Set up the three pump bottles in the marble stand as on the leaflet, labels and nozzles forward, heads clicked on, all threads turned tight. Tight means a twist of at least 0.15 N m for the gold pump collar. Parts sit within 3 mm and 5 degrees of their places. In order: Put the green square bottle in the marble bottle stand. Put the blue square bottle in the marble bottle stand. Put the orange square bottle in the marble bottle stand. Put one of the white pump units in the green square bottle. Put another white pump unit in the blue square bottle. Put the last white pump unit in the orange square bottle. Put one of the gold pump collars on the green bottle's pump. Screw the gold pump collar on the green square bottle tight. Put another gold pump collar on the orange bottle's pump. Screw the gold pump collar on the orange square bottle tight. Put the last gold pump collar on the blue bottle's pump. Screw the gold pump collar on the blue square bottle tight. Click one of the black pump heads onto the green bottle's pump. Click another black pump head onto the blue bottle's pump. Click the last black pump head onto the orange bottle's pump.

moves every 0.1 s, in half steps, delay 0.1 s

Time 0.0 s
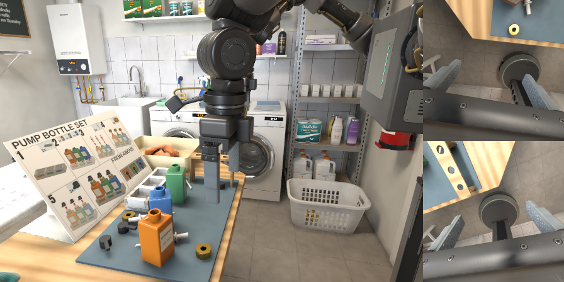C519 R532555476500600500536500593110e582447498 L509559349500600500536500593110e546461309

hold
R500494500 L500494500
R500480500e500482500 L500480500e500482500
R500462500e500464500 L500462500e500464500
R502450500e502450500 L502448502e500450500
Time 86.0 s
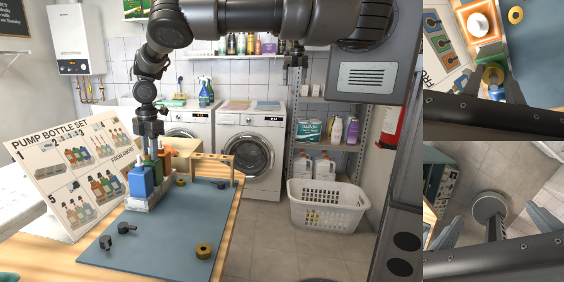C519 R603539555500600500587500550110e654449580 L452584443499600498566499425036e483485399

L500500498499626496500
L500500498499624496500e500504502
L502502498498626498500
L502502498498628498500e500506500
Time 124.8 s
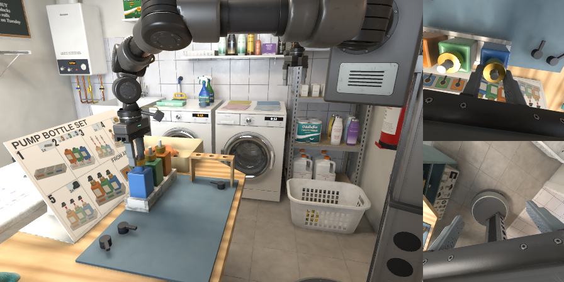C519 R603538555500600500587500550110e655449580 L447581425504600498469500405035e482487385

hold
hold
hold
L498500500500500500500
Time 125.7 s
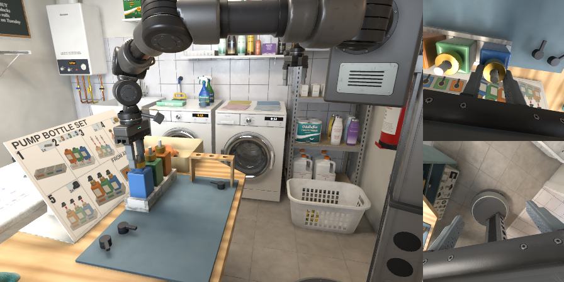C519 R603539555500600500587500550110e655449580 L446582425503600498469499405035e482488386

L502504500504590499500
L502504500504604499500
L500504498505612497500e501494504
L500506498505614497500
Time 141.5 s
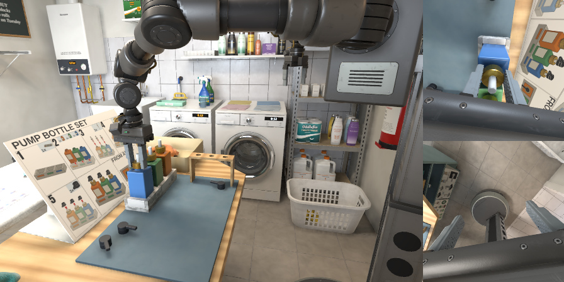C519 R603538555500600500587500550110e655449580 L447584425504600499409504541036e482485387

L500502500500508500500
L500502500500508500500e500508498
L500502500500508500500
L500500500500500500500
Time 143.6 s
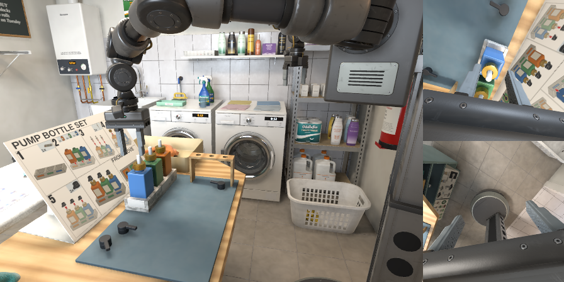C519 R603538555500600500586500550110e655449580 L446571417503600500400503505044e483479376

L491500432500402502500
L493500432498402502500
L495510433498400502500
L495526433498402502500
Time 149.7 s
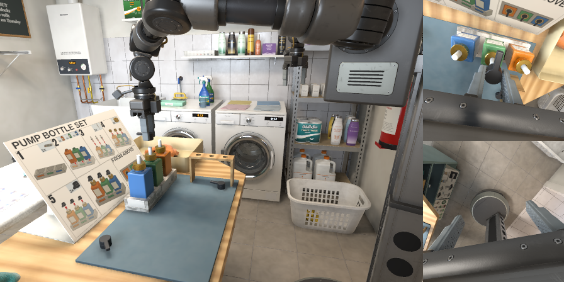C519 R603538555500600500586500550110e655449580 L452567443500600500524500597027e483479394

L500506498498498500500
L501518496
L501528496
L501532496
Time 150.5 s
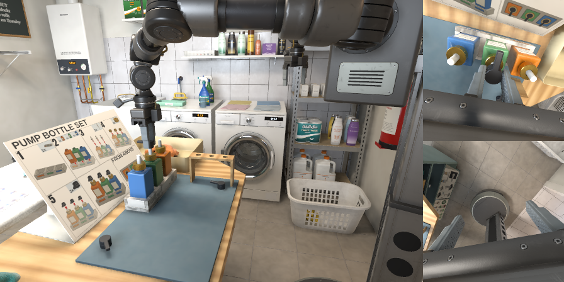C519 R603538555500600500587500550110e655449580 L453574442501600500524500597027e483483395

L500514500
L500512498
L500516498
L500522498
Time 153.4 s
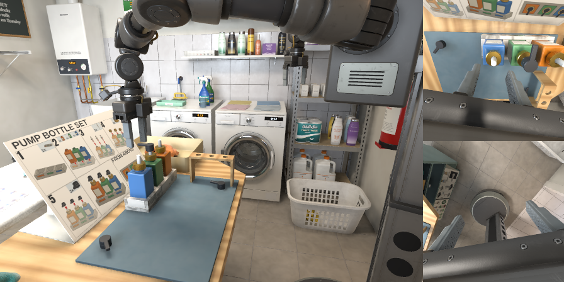C519 R603538555500600500587500550110e655449580 L447566421500600499546501589046e483476380

L472498385500542500500e514490427
L472498385500540500500
L474502385500540500500
L474512385500540500500
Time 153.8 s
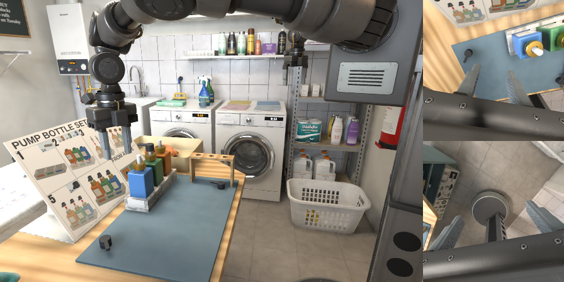C519 R603539555500600500587500550110e655449580 L441565399500600500569500572046e486475365

L474536397498536500500
L478564412498530500500e504548472
L486594443498520500500e497570492
L494610471500510500500e497572506
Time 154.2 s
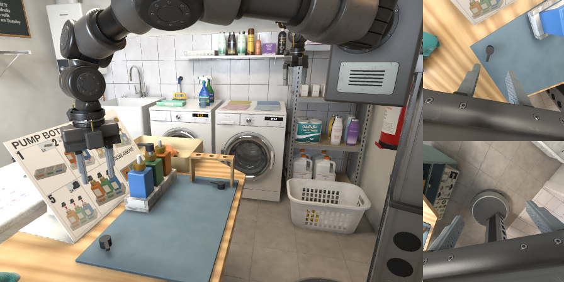C519 R603538554500600500587500550110e655449580 L437574379500600499584500554046e488479356

L497616492
L500612498
L502598500
L500574502
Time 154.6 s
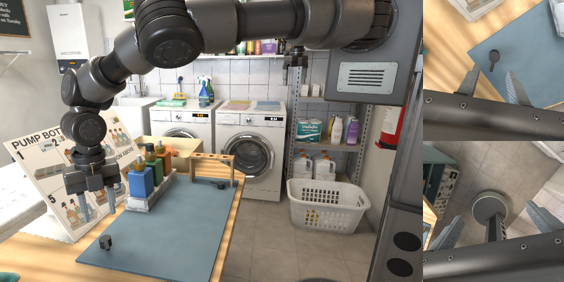C519 R603538555500600500587500550110e655449580 L436597377501600499586500551046e486494360

L500542500
hold
hold
hold
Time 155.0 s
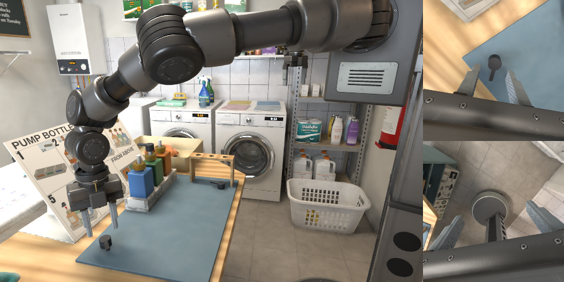C519 R603538555500600500587500550110e654449580 L436604377500600499586500552046e486501363

hold
L499520504
L497542506502502502500
L499556506
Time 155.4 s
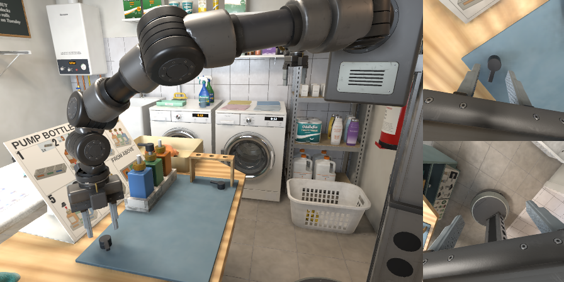C519 R603538555500600500587500550110e654449580 L436606377500600500586500552046e486501363

L500552502
L500532500
L500512500
hold
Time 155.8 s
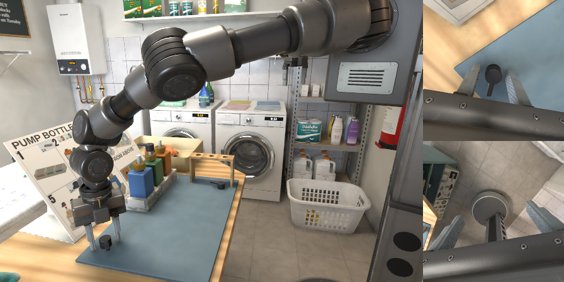C519 R603538555500600500587500550110e654449580 L436615378499600500586500551046e487509367

L500500500500500500469
hold
L500500500
hold
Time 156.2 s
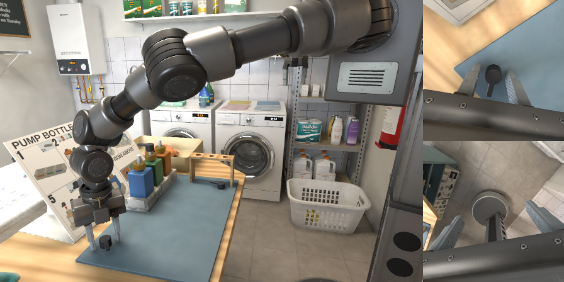C519 R603538555500600500587500550110e654449580 L436615378499600500586500551038e487509367

hold
hold
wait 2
L500476500
L500450502500502500500
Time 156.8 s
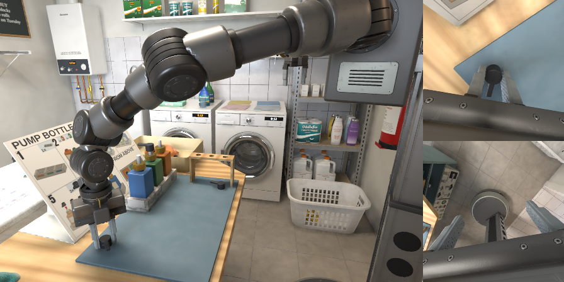C519 R603538555500600500587500550110e654449580 L436615378499600500586500551027e487509367

L502422512500518500500
L508408527500538500500
L514416546500564498500
L516434559498584498500
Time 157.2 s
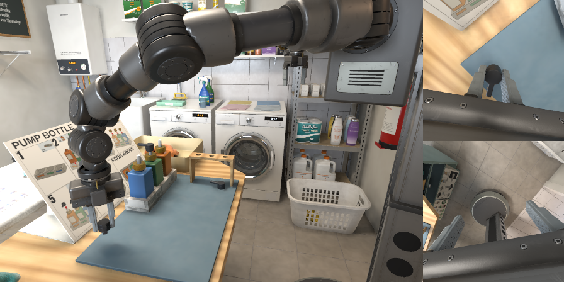C519 R603538554501600500587500550110e654449580 L436602380499600500592501540027e486499362

L517444569498598498500e496464518
L517446569500598500500e492464517
Re500500500 L519446569500598498500e495468520
L519446569500598498500e492466527
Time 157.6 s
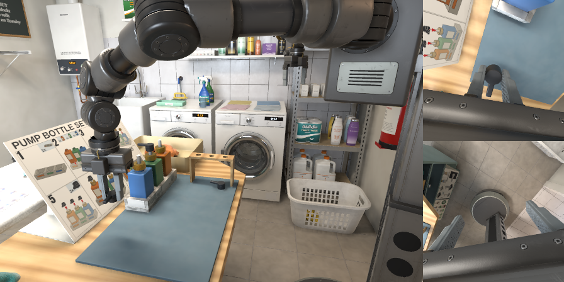C519 R603539555501600500587500550110e654448580 L440589393500600500598500480027e485490363

L519450567500598498500e494468531
L517442569500598500500e495452536
L519446569500598500500e495464534
L517446567500598500500
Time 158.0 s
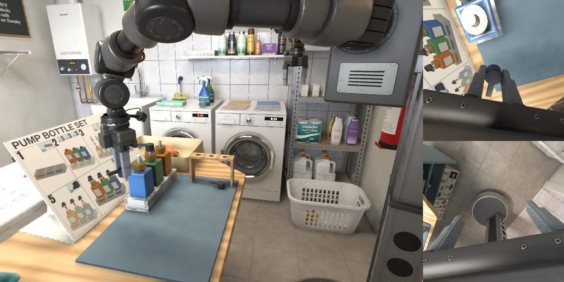C519 R603538555500600500587500550110e655449580 L443579406501600500563500422027e484482369

L517448567500596498500
L515450565500594498500
L515470553500578498500
L511490538500556500500
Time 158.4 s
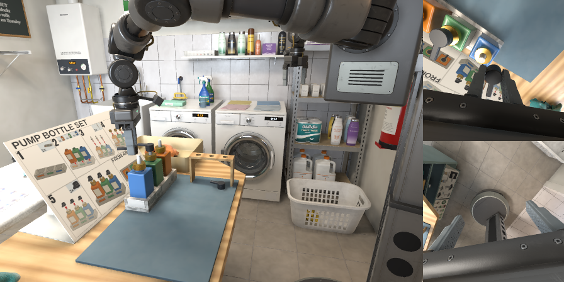C519 R603538555501600500587500550110e654449580 L447568420501600500502500400027e484475377

L505502521500530500500
L501502506
hold
hold
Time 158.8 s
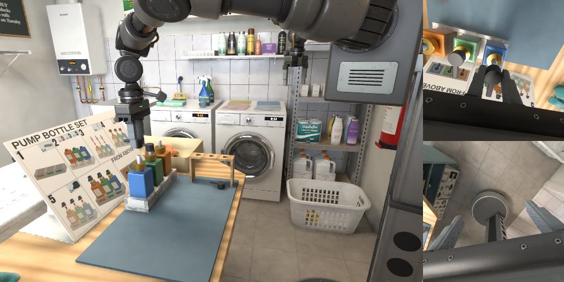C519 R603539555500600500587500550110e654449580 L448567425501600499476499403027e484473382

hold
L500512498500502500500
L498526498500504498500
L498534498
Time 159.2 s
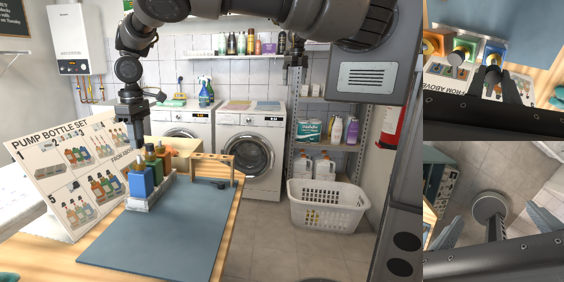C519 R603538555500600500587500550110e654449580 L448568425501600499475500403027e484474382

L498530500502502500500
L500526498e498522498
L500518498e498522498
L502516498e498520498
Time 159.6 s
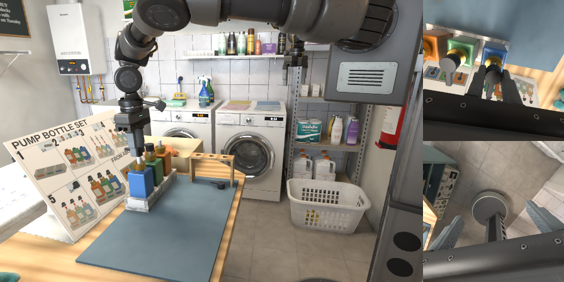C519 R603539555500600500587500550110e655449580 L448574424502600500474500404027e483478382

L500518500
L498516500
L500514500
L500518498
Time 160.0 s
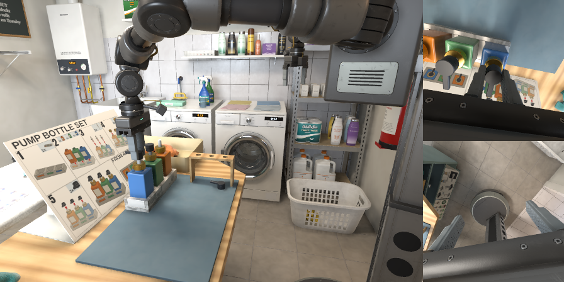C519 R603538555500600500587500550110e654449580 L448576424501600500474500404027e483480382

L500522498
hold
hold
L500516498
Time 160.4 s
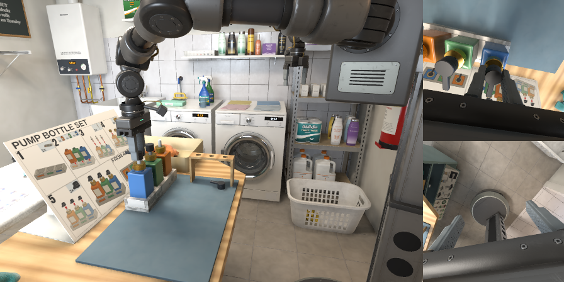C519 R603538555500600500587500550110e654449580 L448576424501600500474500404027e483481382

L500510498
L500504498
L500500500
hold
hold
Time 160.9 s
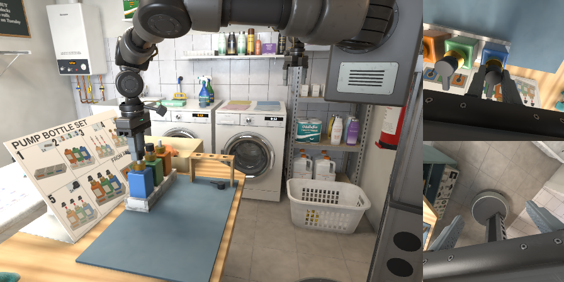C519 R603539555500600500587500550110e655449580 L448576424501600500474500404027e483481381

hold
L502500498500500500513
hold
hold
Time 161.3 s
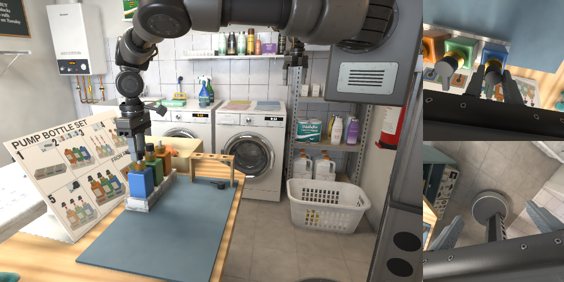C519 R603538555500600500587500550110e655449580 L448576424501600500474500404038e483481381

hold
L500488502
L500466502
L517450506501488492460
L544444514507470479500
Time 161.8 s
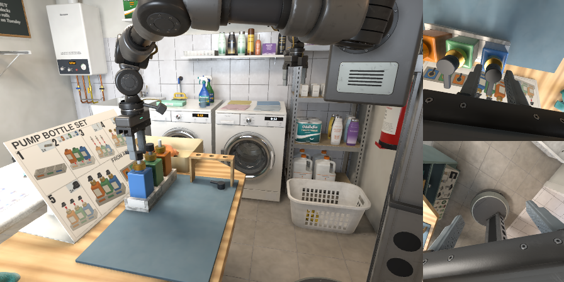C519 R603538555500600500587500550110e655449580 L448574424501600500474500404040e483479381

L573458524513454467500
L588476535517442462500
L598492538520438456500
L604496539519436452500
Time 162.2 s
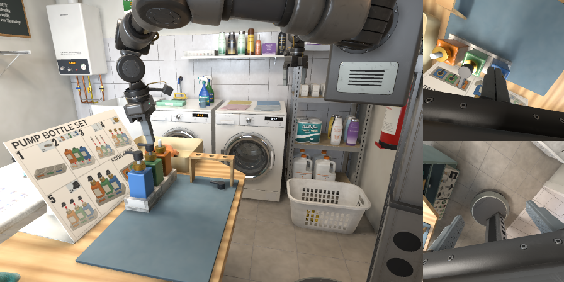C519 R603539555500600500587500550110e655449580 L460565429518598510502510400000e484478376

L606496539517438450500
L603494541513440447500e515546437
L598508538512446445500
L590530537513450447500
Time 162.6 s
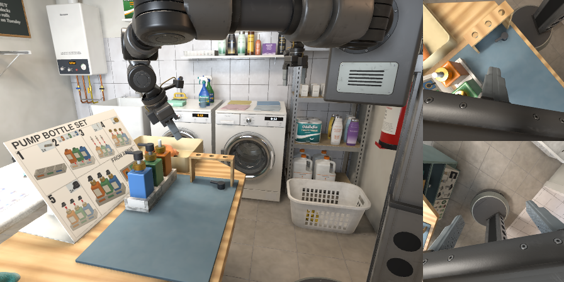C519 R603538555500600500587500550110e655449580 L480565436539586532546512412000e485487363

L571560528512458455500
L542584518510472471500
L521604509506486485500
L510612503
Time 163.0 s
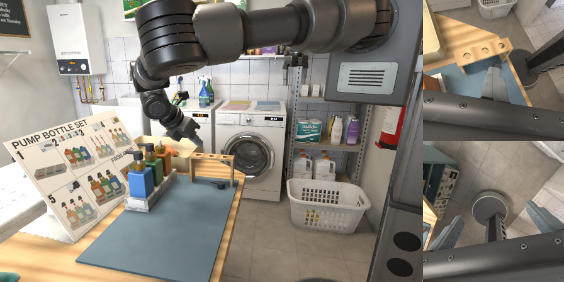C519 R603538555500600500587500550110e655449580 L494574442550570550570500429000e488501355

L504614503
L500612500502498502500
L502602498
L503580496
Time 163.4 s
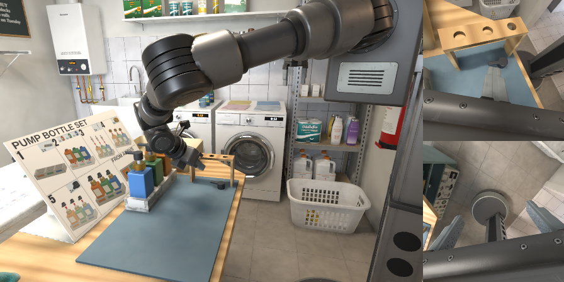C519 R603539555500600500587500550110e655449580 L495597443551568552572499431000e489513361

L500552498e501522520
L498524500
hold
hold
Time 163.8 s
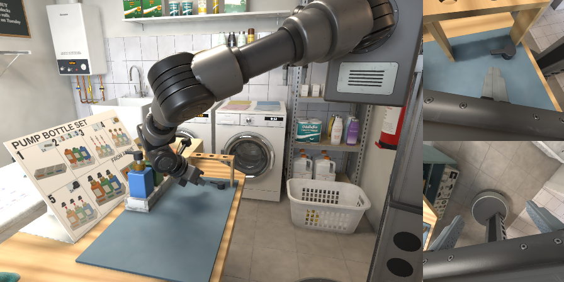C519 R603538555500600500586500550110e655449580 L495608442551568553572500431000e490519365

hold
L509512509
L517524521
L525530526
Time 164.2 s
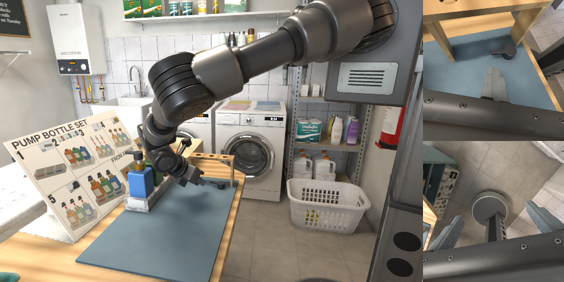C519 R603538555500600500586500550110e655449580 L496609443550568553572500431000e490519365

L523522525
L523512525
L523504523
L525502524
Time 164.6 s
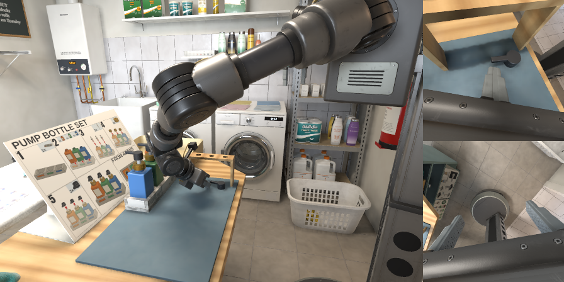C519 R603539555500600500587500550110e655449580 L500613448550568553572500431000e491523369

L523500523
L525500526
L523498525
L519500521
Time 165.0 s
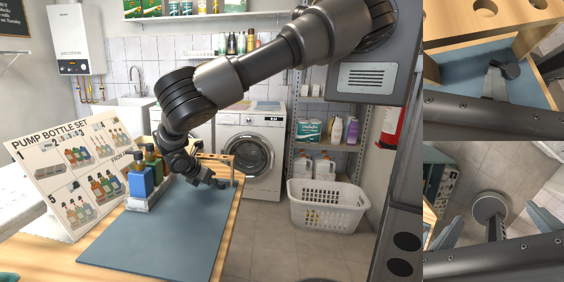C519 R603538555500600500587500550110e655449580 L505614453550568553572500431000e491525370

L514500516
L502498500
L488494486
L476490472
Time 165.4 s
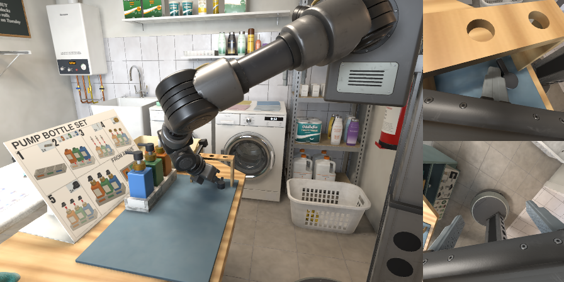C519 R603538555500600500587500550110e655449580 L508613456550568553572500431000e491526372

L470488468
L467488465
L469488465
L470488468
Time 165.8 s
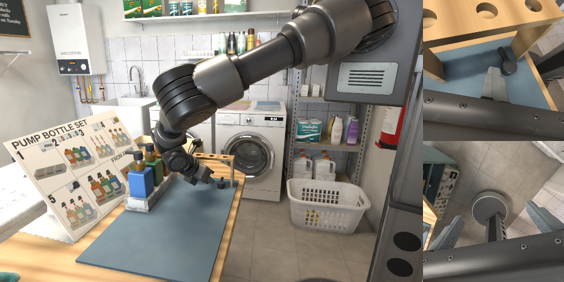C519 R603538555500600500587500550110e655449580 L502611450550568553572500431000e491523368

L474488470
L482492481
hold
hold
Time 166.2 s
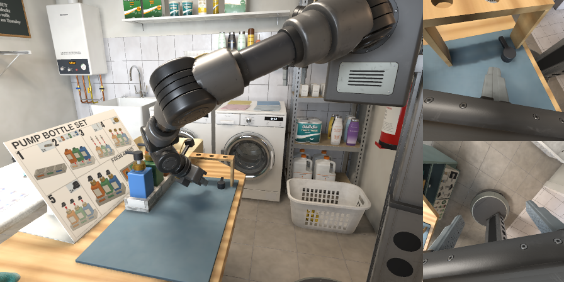C519 R603538555500600500587500550110e655449580 L497609444550568553572500431000e491521365

hold
L508500501498486502535
L516500500495472503500
L527500498495454503500e529506423
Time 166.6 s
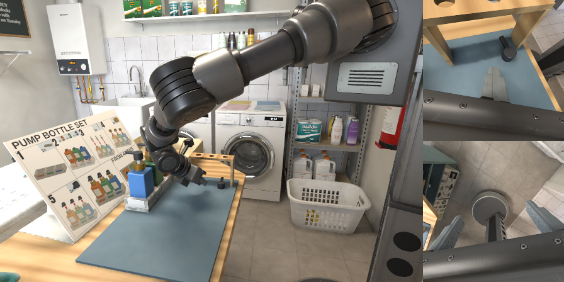C519 R603539555500600500587500550110e655449580 L497609445549569554574500433000e491521364

L531496498497440504500e536506414
L535494497497430504500
L537494497500426502500
L535492497504426501500
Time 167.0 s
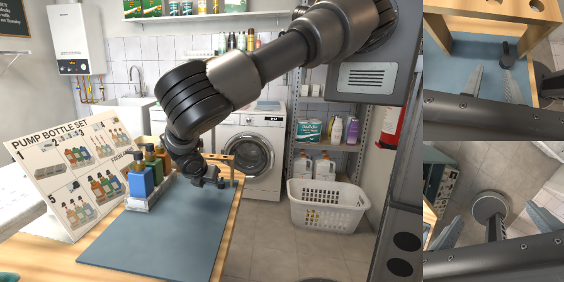C519 R603538554500600500586500550110e655449580 L503609444524572565594501465035e497522349

L535492497508428499500
L535492495512430500500
L533494493514432502500
L527496492514444502500
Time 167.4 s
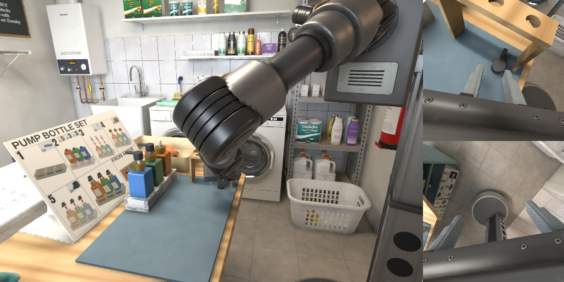C519 R603538555500600500587500550110e655449580 L510607444490569572599501513035e506529338

L521498493512458504500e541556498
L510498497508476503500e524534503
L504500499e512518502
hold
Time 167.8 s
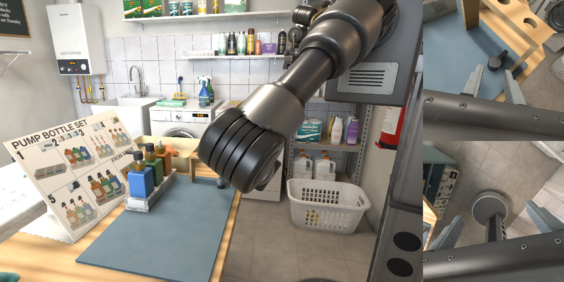C519 R603538555500600500587500550110e655449580 L514607442468563570591500542035e514539337

hold
hold
L494514513500502500500
L488526529500504500500
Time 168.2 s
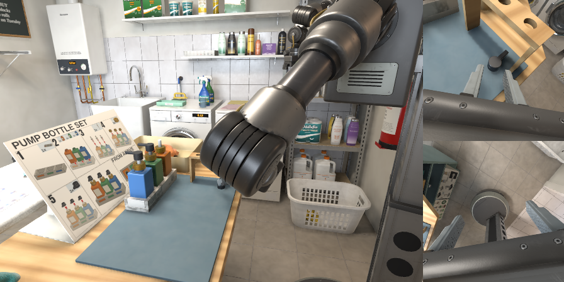C519 R603538555500600500587500550110e655449580 L514607442467563570590500543035e515540337

L483532538
L485530536500504500500
L491520523
L497508508
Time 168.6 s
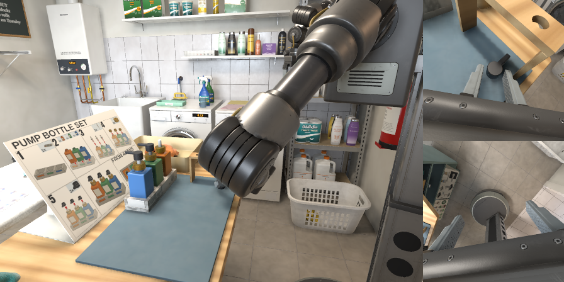C519 R603539555500600500587500550110e655449580 L511612448468563571591500541035e514543342

hold
L502500500500500500480
hold
hold
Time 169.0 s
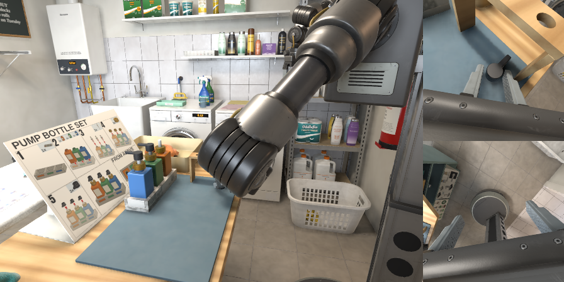C519 R603538555500600500587500550110e655449580 L511613449469563571591500540035e513544343

hold
hold
hold
L506486483
L513468467
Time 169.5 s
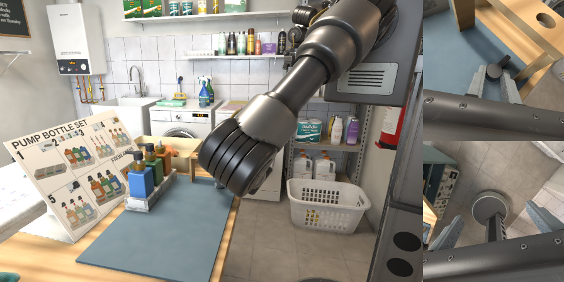C519 R603538555500600500587500550110e655449580 L511613449469563571591500540027e513544344

L510446455
L498432455500498502500
L467428479500496502500
L436432511500496500500
